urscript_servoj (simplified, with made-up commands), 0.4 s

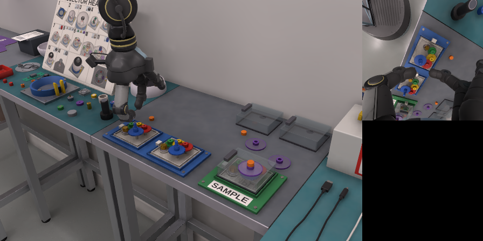R joints 37 35 -4 133 21 10 -60, 421 -301 892, 5 -1 -100, 100 -1 5, 27, tips 0 -26 158, 30 125 157, 0 24 160, -30 125 157. Torso joints 582. Camera -315 -661 1348, 81 26 -52, 28 -96 -5
servoj([0.6515, 0.6027, -0.0680, 2.3262, 0.3632, 0.1827, -1.0558])
rq_move(209)
set_thumb([0.000, -0.026, 0.158])
set_index([0.030, 0.125, 0.157])
set_middle([0.000, 0.024, 0.160])
set_ring([-0.030, 0.125, 0.157])
set_torso([0.582])

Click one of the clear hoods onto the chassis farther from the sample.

servoj([0.8194, 0.6385, 0.0305, 2.1571, 0.3014, 0.2982, -1.3549])
rq_move(153)
set_thumb([0.000, -0.043, 0.170])
set_middle([0.000, 0.043, 0.173])
